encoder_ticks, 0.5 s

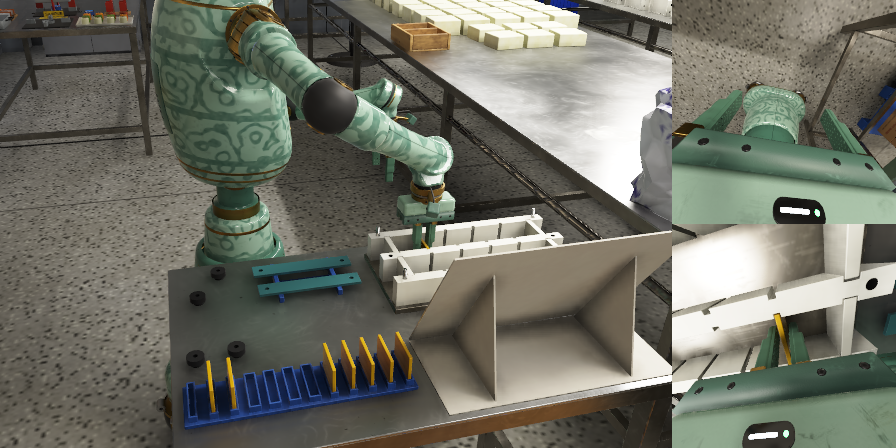R joints 64 78 -92 103 -125 71 99, 357 -448 849, 0 -1 -100, -100 -1 0, 15. L joints 28 -6 -37 87 62 -139 93, 412 13 836, 0 0 -100, 0 -100 0, 110. Torso joints 378. Base. Camera -110 -1563 1545, 21 86 -47, 97 -24 1
2771,2941,1004,3225,624,2853,3179,15,2362,1978,1623,3037,2757,469,3106,110,378,0,0,2048

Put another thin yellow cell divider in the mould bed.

2802,2983,1026,3276,622,2915,3155,15,2361,1978,1623,3037,2757,468,3106,110,378,0,0,2048
